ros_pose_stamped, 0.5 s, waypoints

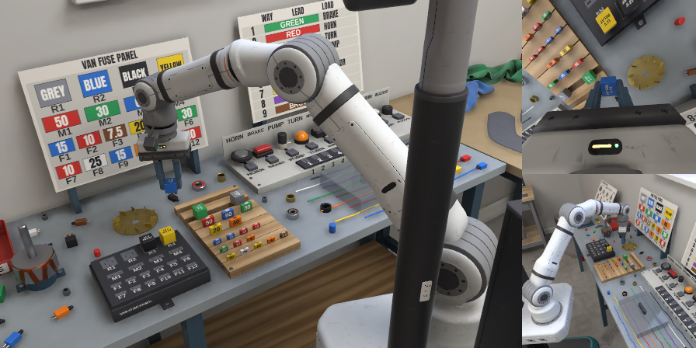R 511 454 125, -1 -1 -100, 18 98 -1, 27. Camera -521 417 725, 85 -14 -50, -20 -98 -5
pose: {position: {x: 0.5110, y: 0.4542, z: 0.1248}, orientation: {x: -0.092, y: -0.996, z: 0.003, w: 0.006}}
gripper: {position: 0.0266}

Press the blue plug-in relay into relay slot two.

pose: {position: {x: 0.4257, y: 0.5220, z: 0.1302}, orientation: {x: -0.371, y: -0.929, z: 0.002, w: 0.004}}
gripper: {position: 0.0000}
